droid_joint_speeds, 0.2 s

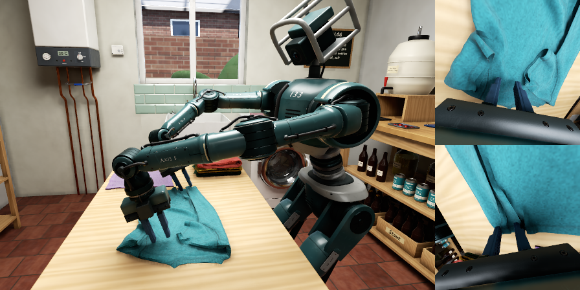R joints 92 10 -118 60 -56 84 -45, 477 -71 828, -41 1 -91, 91 -3 -41, 28. L joints 85 21 -104 42 104 -92 -72, 563 238 830, -30 1 -95, -95 3 30, 28. Torso joints 353. Base. Camera 529 846 1230, -18 -95 -26, -98 19 1

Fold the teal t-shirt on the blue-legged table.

[0.22, 0.06, 0.02, 0.17, -0.13, -0.13, 0.11, 0.75, 0.15, 0.19, 0.04, 0.36, -0.07, 0.12, 0.18, 0.74, 0.000, 0.000, 0.000, 0.00]
